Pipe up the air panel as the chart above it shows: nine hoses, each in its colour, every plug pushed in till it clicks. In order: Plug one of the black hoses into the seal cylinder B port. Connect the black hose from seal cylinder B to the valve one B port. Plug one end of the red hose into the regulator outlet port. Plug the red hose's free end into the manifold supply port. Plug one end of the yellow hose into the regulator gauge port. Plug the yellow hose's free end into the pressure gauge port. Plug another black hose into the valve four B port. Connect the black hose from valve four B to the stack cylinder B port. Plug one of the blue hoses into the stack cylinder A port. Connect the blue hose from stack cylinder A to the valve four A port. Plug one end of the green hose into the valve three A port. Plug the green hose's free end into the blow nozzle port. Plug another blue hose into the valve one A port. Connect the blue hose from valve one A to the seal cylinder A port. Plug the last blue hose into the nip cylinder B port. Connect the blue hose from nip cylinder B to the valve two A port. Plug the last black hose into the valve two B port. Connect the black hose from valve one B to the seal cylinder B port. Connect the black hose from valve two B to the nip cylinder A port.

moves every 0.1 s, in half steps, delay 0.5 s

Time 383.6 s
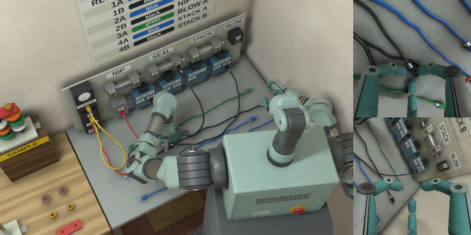C560 R587892512435543563550462577042t500471632i525515632m475514633e653891414 L488939479501597477500477403024t500520632i518490632m483490632e469878425

L499504490i501499500m504502500
Lm504502500
Lm504502500
L501502492t500498499i498501500m501501499
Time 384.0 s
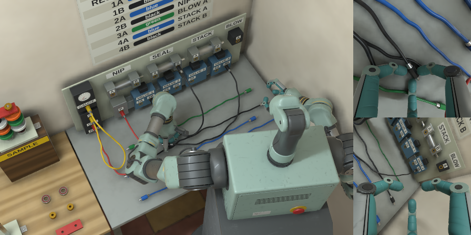C560 R587892512435543563550462577042t500471632i525515632m475514633e653891414 L488939479501597478500478403023t500520632i517491632m483491632e469879424

Lt500494497i493504497m505503496
L501500492t500491495i488507494m509505493
L501490490t500490495i489507493m510506492
L501476488t500492496i492505495m507505495e492496497
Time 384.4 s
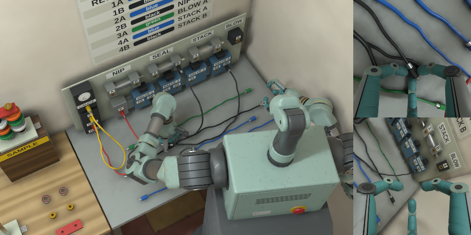C560 R587892512435543563550462577042t500471632i525515632m475514633e653891414 L488940479501597478500478403019t500520633i516491632m488493632e468879424

L500454482t500493497i496505497m504505497e478488495
L501438476e466480496
L501438476m504505497
L500448480i496505497
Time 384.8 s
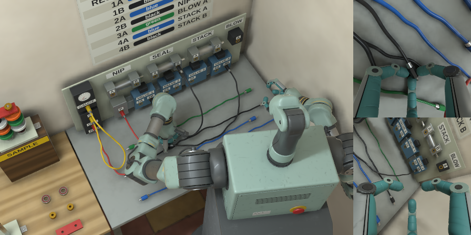C560 R587892512435543563550462577042t500471632i525515632m475514633e653891414 L487940478501597478500478403014t500519632i513492630m490494631e468879424

L501466488t500491496i495506496m506506496
hold
hold
hold
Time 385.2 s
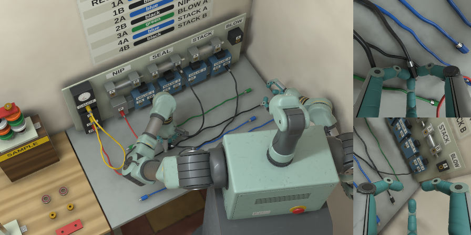C560 R587892512435543563550462577042t500471632i525515632m475514633e653891414 L488935476501597477500477403010t500518632i508492630m494493630e465877422

hold
hold
hold
hold
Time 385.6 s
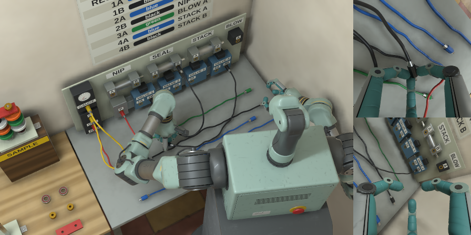C560 R587892512435543563550462577042t500471632i525515632m475514633e653891414 L487928474500597477500477403010t500518632i508492631m494493630e460874422

hold
R499488494506500499500t500503500i499499500m502499500 L509492495504500502500
R497476488514502498500t500506500i496498500m504497500 L519484492507502505500
R494454479527504497500m504497500 L536470488517504508500
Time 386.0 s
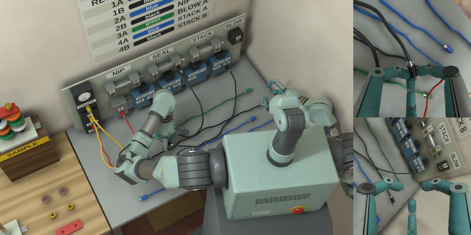C560 R587892512435543563550462577042t500471632i525515632m475514633e653891414 L488928474501597477500477403010t500518633i508492631m494493630e460874422

R491438471537506496500i496498500m504498500 L550458484525504511500
R488424466545508497500t500499500i499499500m502499499 L567446478534506516500e486488500
R486416464549510496500t500502498i495497497m506497496 L581436475540508519500e490484517
R488414464551510496500t500499500i499499500m502499499 L593430480542512519500e493468547
R488416466551510496500t500503498i494496497m506496497 L600428487538514516500e501454583
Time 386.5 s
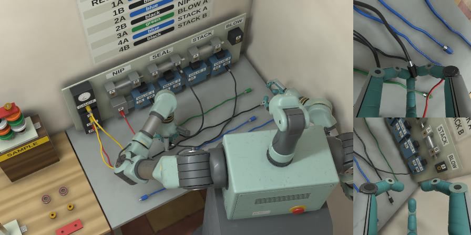C560 R586891511436541565550458576036t500475632i523514632m477513633e653891414 L489927473499598479500479402010t500518633i508492631m494493630e460874422

R488426468549508496500t500500501i500500501m500500501 L604430502533518514500e515434616
R487442474545508497500i501501501m497502502 L609430513527522509500e535424637
R490466485532506498500 L614432527519528506500e558416646
R491488493522504499500 L618432538516530504500i494507494m506507494e575424635
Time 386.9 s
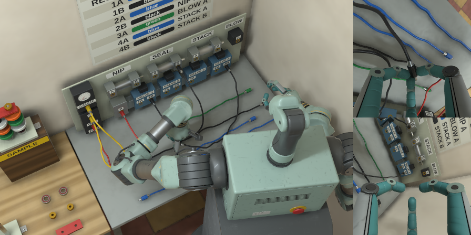C560 R585880507439528574552443564031t500476632i521512632m481511632e648893405 L498920471491599495498495400010t500518633i508492631m494493630e458872421

R494500497i501500501 L615436549510532499500
L612438561509534495500
L602444576508536487500i494506494
L592448591506538481500t500493496i496505496m504506496e561526515
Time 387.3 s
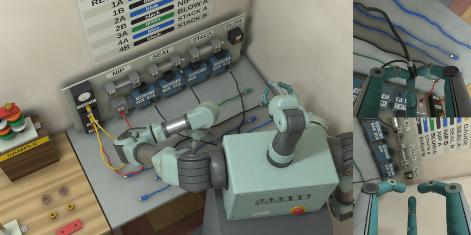C560 R582867502444506583553426541027t500477632i519511632m482510632e642895397 L516908472483597518487516402010t500518633i508492631m494493630e460864437

L581454604505538472500e555544496
L574458613504540468500m505507496e555548490
L569460619504540466500t500491495i494506494m506507494e557538496
L569462621504540466500i493507493m507508493e562524505
